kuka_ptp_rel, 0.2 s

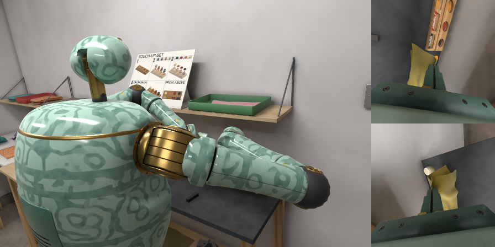R joints 61 53 -68 127 58 -97 9, 511 -222 170, 70 -1 -71, -71 1 -70, 2. L joints 107 0 -118 101 76 -89 51, 512 -37 165, 71 1 -70, 70 -1 71, 2. Torso joints 364. Base. Camera -304 -579 613, 74 61 -28, 61 -79 -9

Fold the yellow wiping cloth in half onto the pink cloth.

R: PTP_REL {A1 -1.49, A2 -0.10, A3 -0.23, A4 -4.78, A5 -5.72, A6 6.93, A7 -4.15}
R: GRIP(0.0)
L: PTP_REL {A1 -3.01, A2 -2.28, A3 -0.84, A4 -6.46, A5 -3.29, A6 2.00, A7 -2.35}
L: GRIP(0.0)
